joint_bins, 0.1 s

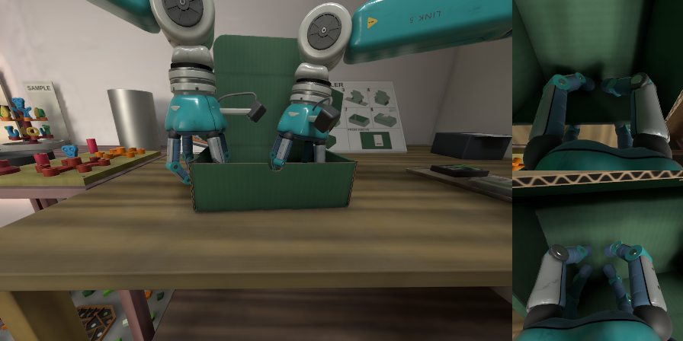R joints 92 40 -79 94 -81 76 -154, 463 -63 18, -1 16 -99, 69 71 11, 26, tips 0 -19 123, 20 0 123, 0 20 124, -20 0 123. L joints 111 41 -100 102 -71 67 -57, 432 85 28, 1 0 -100, -67 -74 -1, 13, tips 0 14 117, 15 0 118, 0 -12 117, -11 0 116. Torso joints 389. Base. Head 0 17. Camera 171 0 125, 96 0 -30, 0 -100 0

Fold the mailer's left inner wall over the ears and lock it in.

128 127 128 128 127 127 132 55 128 128 128 128 128 128 128 128 128 128 128 128 127 129 128 128 128 129 124 0 128 128 128 128 128 128 128 128 128 128 128 128 128 128 128 128 128 128
